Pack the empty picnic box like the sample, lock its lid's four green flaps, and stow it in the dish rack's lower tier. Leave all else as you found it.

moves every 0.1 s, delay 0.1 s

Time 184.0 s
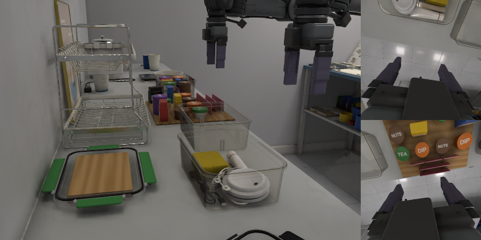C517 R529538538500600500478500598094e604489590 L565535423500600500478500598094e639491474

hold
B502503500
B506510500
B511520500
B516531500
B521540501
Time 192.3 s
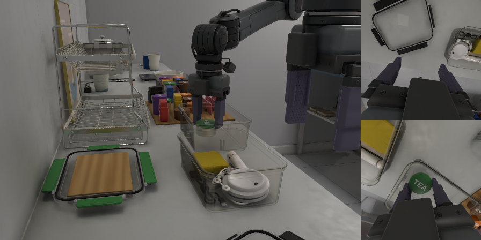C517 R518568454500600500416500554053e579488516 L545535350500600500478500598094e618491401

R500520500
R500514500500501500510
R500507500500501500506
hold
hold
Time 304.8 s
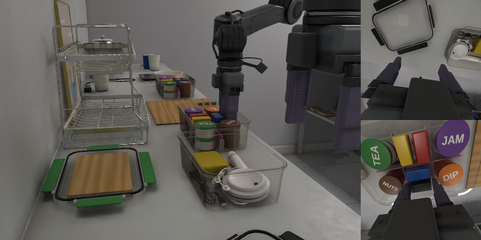C517 R533565474500600500479500598054e587490536 L545535350500600500478500598094e618491401

R483481524
R475489536
R472495540
R471497542
R473498539
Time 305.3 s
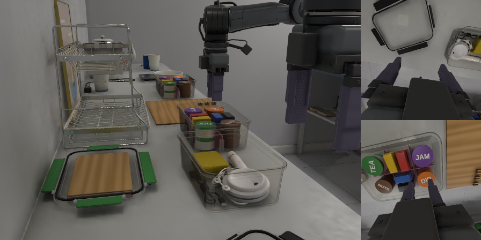C517 R525556486500600500479500598035e592491530 L545535350500600500478500598094e618491401

R483499524
hold
hold
hold
R499509500
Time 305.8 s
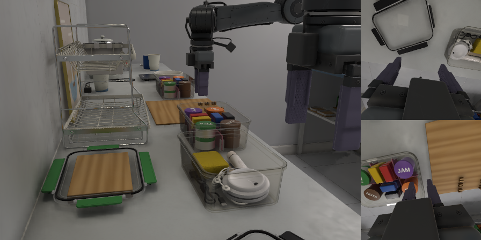C517 R515555498500600500479500598030e589491530 L545535350500600500478500598094e618491401

R500518499
R500520500
R500518500
R500511500
hold
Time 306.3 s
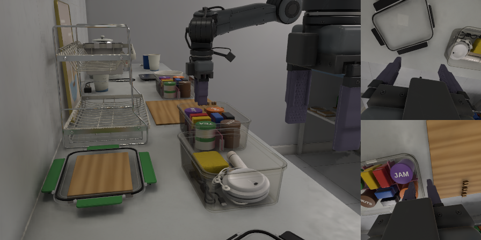C517 R515563498500600500479500598030e584490540 L545535350500600500478500598094e618491401

hold
R500500500500500500470
hold
hold
hold
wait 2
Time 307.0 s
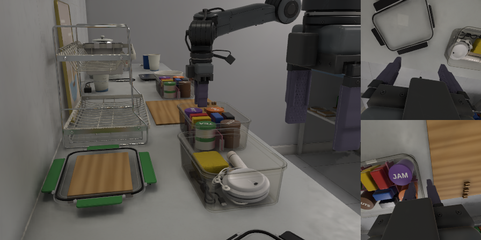C517 R515564498500600500479500598030e584489540 L545535350500600500478500598094e618491401

hold
hold
hold
hold
R499500507
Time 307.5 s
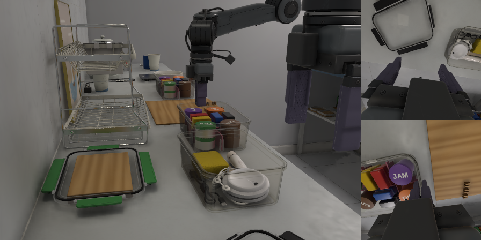C517 R515564498500600500479500598008e584489540 L545535350500600500478500598094e618491401

R497500514
R496500519
R496500517501500500514
R498500510
hold
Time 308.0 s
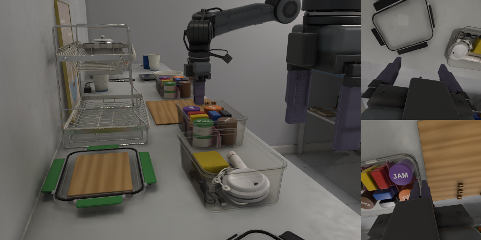C517 R514564505500600499479501598008e584489542 L545535350500600500478500598094e618491401

hold
hold
hold
hold
hold
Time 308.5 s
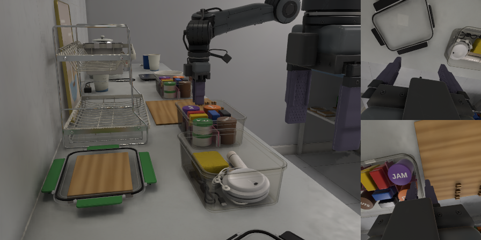C517 R514564506500600500479500598022e584489543 L545535350500600500478500598094e618491401

hold
Re508502494
Re515504488
Re516504487
Re515503489
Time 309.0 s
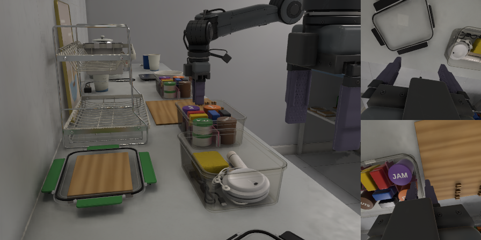C517 R514564506500600500479500598022e588490540 L545535350500600500478500598094e618491401

Re514503491
Re513502492
Re511501493
Re510501494
hold
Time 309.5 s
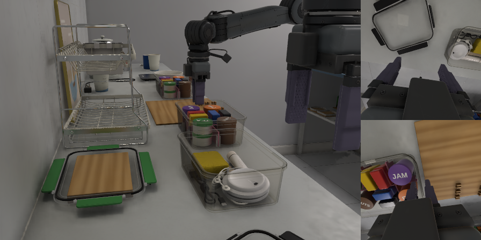C517 R514564506500600500479500598022e595491535 L545535350500600500478500598094e618491401

R500499500500500500540e507500494
R499488501500501500540e509500493 L487503510
R501473499500502500540 L470507523
R499459501501507501540 L462507529500497500500
R499452500500513500540 L466506526500493500500
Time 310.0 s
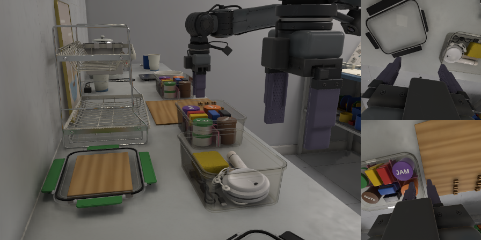C517 R514556506500600500482500598037e599492531 L536537356500600500477500597094e615490401

R501449499500516500540 L474506520500489500500
R500448500500517500536 L479505516500484501500
R500448500500518499500 L482504515500482501500
R500449500500518499500 L483503514500482500500
R499464500500512500500 L482503513500482500500
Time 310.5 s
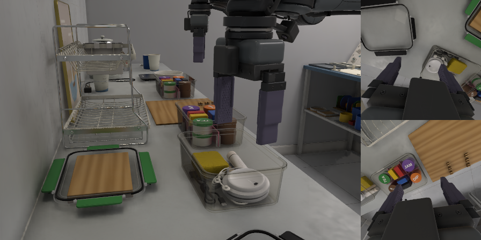C517 R514527505500600500514500599094e600492527 L523540366500600500452500588094e607488400

R499486500 L483503513500481500500
L484504513500481500500
L483504513500482500500
L482503513500482501500
L483503513500482501500
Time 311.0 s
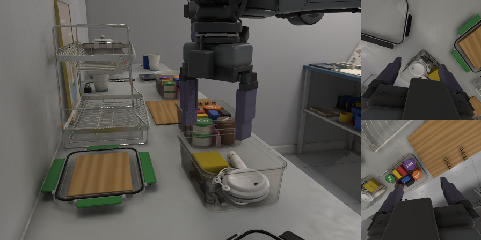C517 R514521506500600500521500598094e598492526 L513542373500600500424500565094e598486400

L489503510500488500500
L495501504
L500500500500499500500
hold
hold
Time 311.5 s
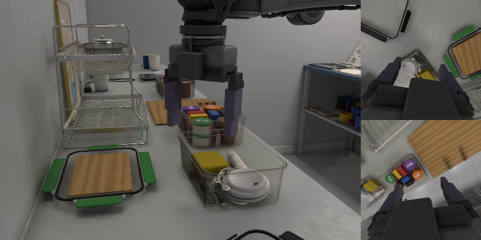C517 R514521506500600500520500598094e598492526 L509543377500600500415500553094e593484402

B502505500
B507517500
R500500498 B514531500
B519543500
B521549500
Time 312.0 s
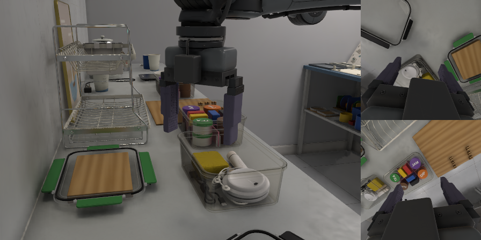C517 R512521496500600500520500598094e597492519 L507543367500600500415500553094e592484395

B521549500
B520544500
B516534500
B509520500
hold
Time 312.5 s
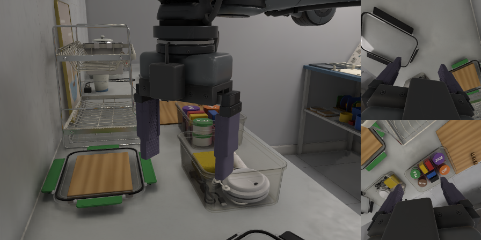C517 R507521471500600499520501598094e591492492 L502543342500600499415500553094e587484368

hold
hold
hold
hold
hold
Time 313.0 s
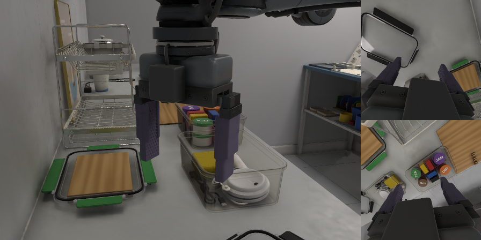C517 R507521470500600500520500598094e591492491 L502543341500600500415500553094e587484367

R488500493502507502500 L492495507500495500500
R476500486503514503500 L484490515500490500500
R470499485504517504500 L480487518500489500500
R472499485504517504500 L482488517500489500500
R473500484503516504500 L483489517500489500500
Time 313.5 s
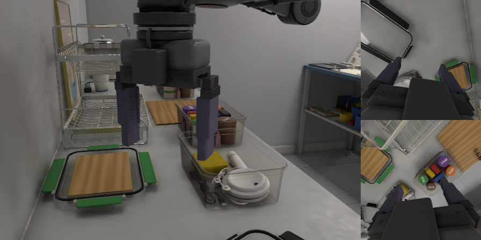C517 R498521465496600504537497593094e582491494 L496539346500600500410500543094e582482367

R471500484503516504500 L481488518500489500500
R472500485504516504500 L482488517500489500500
R472499485504516504500 L482488517500489500500
R473499484503516504500 L482488517500489500500
R473499484503516504500 L482488517500489500500
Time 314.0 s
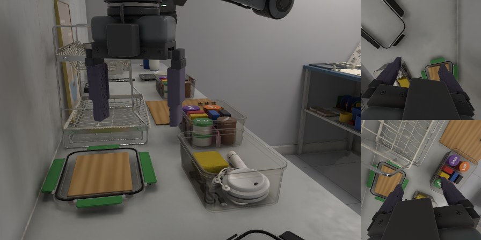C517 R481521455491599515567495574094e563486494 L486532356500600499402500520094e572476370

R473500484503516504500 L482488518501489500500
R473500484503516504500 L482489517501489500500
R473499484504516504500 L482488517500489500500
R473499484504516504500 L482488517500489500500
R473499484503516504500 L481488517500489500500
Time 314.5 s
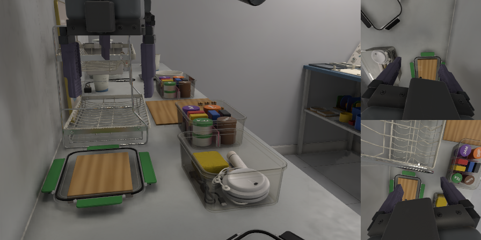C517 R466520446491596525587496549094e546477487 L475526366500600500400500499094e561467375

R473499484503516503500 L482489517500489500500
R473500484503516504500 L482488517500489501500
R475500485503515504500 L483489516500490501500
R486500491502509502500 L490493510500494500500
hold
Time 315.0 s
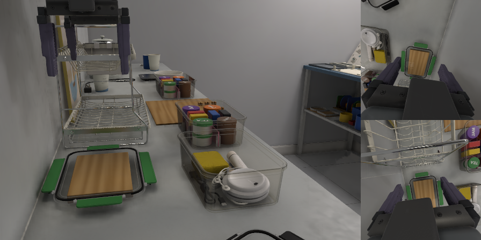C517 R452520438493594533598500522094e532460470 L466520375500600500402500479094e551454382

hold
hold
hold
hold
R500501500 L500502500
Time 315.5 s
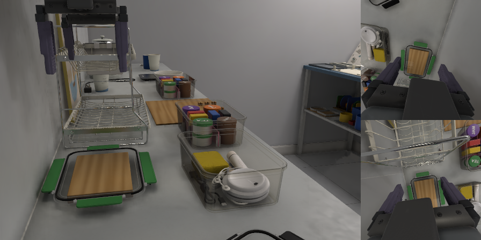C517 R452520438493594533598500521094e531458468 L465519375500600500402500479094e550453382

R500505500e500506501 L500506500e499505500
R500512500e500513501 L500511500e500512500
R500518501e500518500 L500518500e500518500
R500522500e500520499 L500522500e500520500
R500526499e500520498 L500526500e500520501
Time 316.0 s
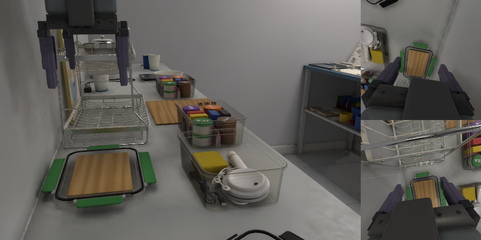C517 R452527438493594533598500521094e531462468 L465526375500600500402500479094e550458382

R500524500e500519499 L500524500e500520500
R500520500e500519500 L500520500e500520500
R499517500e500520501 L499518500e500519500
R500519500e500520501 L500519500e500520500
R500520500e500520500 L500520500e500520500
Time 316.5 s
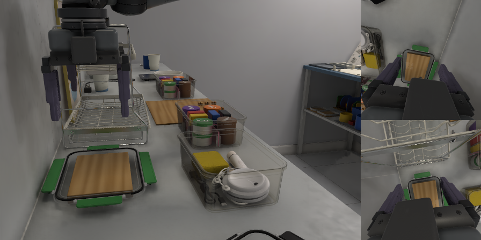C517 R452538438493594533598500521094e531473467 L465537375500600500402500479094e550469382

R500520500e500520500 L500520500e500520500
R500520500e500520500 L500520500e500520500
R500520500e500520500 L500519500e500520500
R500519500e500520500 L500519500e500520500
R500519500e500520500 L500519500e500520500
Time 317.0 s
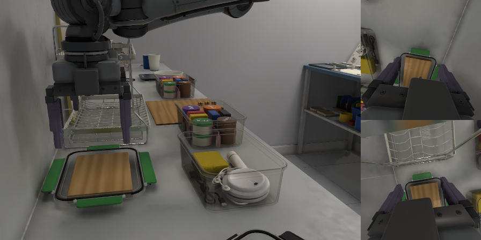C517 R452550438493594533598500521094e531485467 L465549375500600500402500479094e550480382

R500519500e500520500 L500519500e500520500
R500520500e500520500 L500520500e500520500
R500518500e500520501 L500519500e500520500
R500514500e500520502 L500514500e500520499
R500508500e500515502 L500508500e500514499
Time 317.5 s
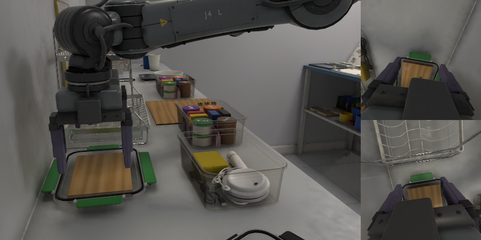C517 R452560438493594533598500521094e531496468 L465560375500600500402500479094e550491382

R500503500
hold
hold
hold
R500513504 L501514501
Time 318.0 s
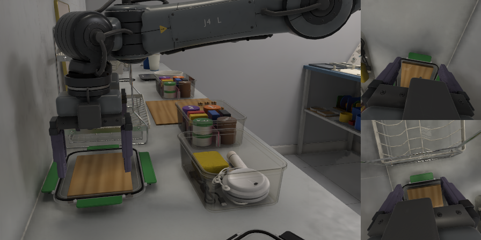C517 R452562438493594533598500521094e531499468 L465561375500600500402500479094e550494382

R499526508 L501527501
R500531511501500500500 L502532501
R498528510 L500530500
R497523508 L499525500
R498518506 L499518500
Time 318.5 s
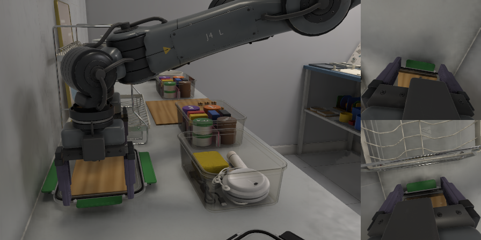C517 R452574442493594534598500521094e531498466 L466574375500600500402500479094e549493382

R500510503 L500510500
hold
hold
R499500500500500500477 L500500500500500500477
R500500500
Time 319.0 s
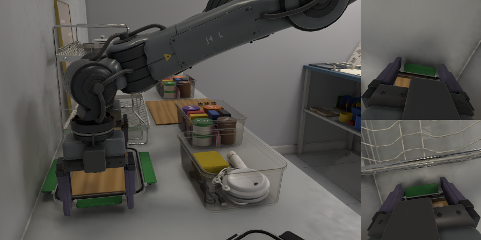C517 R451579444493594534598500521094e530496465 L466579375500600500402500479094e548491381

hold
hold
hold
hold
hold
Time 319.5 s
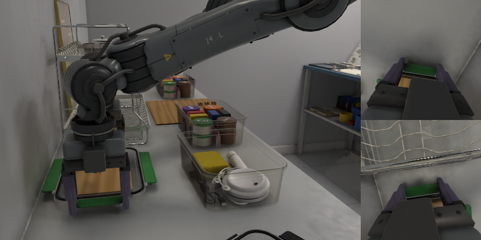C517 R451579443493594534598500521077e530496465 L466579375500600500402500479077e548491381

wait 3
R500498500 L500498500
R500493500e501496503 L500493500e500493500
R500485501e501487502 L500485500e499484499
R499478500e502483502 L499478500e500480500
R499475500e502485504 L499475499e501482501
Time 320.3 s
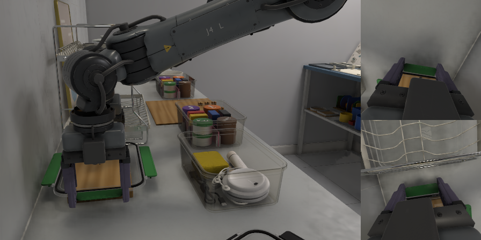C517 R451574444493594534598500521077e530494465 L466574375500600500402500479077e548488381

R500478500e502485503 L501478500e501483501
R500481500e501483501 L501481500e501483500
R500482500e501482500 L500482500e501482499
R500482500e501482500 L500482500e500481499
R500482500e501482500 L500482500e500481499
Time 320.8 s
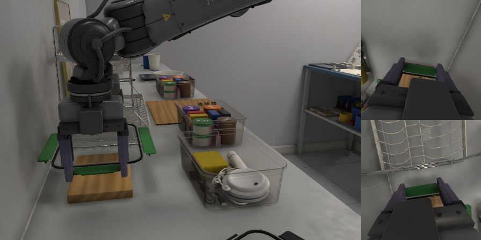C517 R451563444493594534598500521077e531484466 L466563375500600500402500479077e548478382

R500483500e501481500 L500482500e500481499
R500482500e501481500 L500482500e500481499
R500483500e500480499 L500483500500499500500e499480499
R500488500e499477496 L500488500e498478497
Re499485497
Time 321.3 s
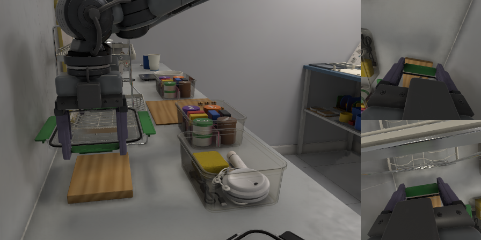C517 R451553444493594534598500521077e531474466 L466553375500600500402500479077e548467381

L500499499
hold
hold
hold
R514499500e516524510 L514499498
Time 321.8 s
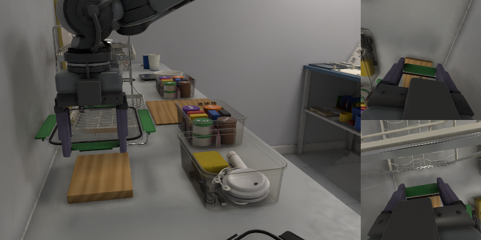C517 R451552444493594534598500521077e530470465 L466552375500600500402500479077e548464381

R529500498e528542520 L529500497e528539514
R541504499500500500500e529540525 L541504497e533541509
R543501499e529535529 L543501496
R546500498e527530531 L546500495
R550502498e526525530 L550502496e542537477
